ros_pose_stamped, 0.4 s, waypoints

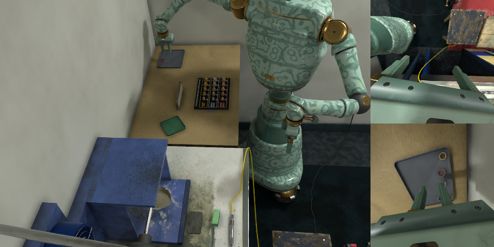R 132 -734 74, -3 0 -100, 51 -86 -2, 31. L 414 262 139, 0 0 -100, 93 37 0, 110. Base. Camera 1426 642 1358, -49 -49 -72, -63 77 -10
right_pose: {position: {x: 0.1325, y: -0.7337, z: 0.0744}, orientation: {x: -0.964, y: -0.264, z: 0.014, w: 0.005}}
right_gripper: {position: 0.0305}
left_pose: {position: {x: 0.4142, y: 0.2624, z: 0.1390}, orientation: {x: -0.563, y: -0.827, z: 0.000, w: 0.003}}
left_gripper: {position: 0.1100}
base: {forward: 0.0000, left: 0.0000, turn_left: 0.000}

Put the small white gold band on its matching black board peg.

right_pose: {position: {x: 0.1268, y: -0.7687, z: 0.0611}, orientation: {x: -0.960, y: -0.278, z: 0.002, w: 0.003}}
left_pose: {position: {x: 0.4144, y: 0.2625, z: 0.1389}, orientation: {x: -0.563, y: -0.827, z: 0.000, w: 0.003}}
base: {forward: -0.0001, left: -0.0001, turn_left: 0.000}
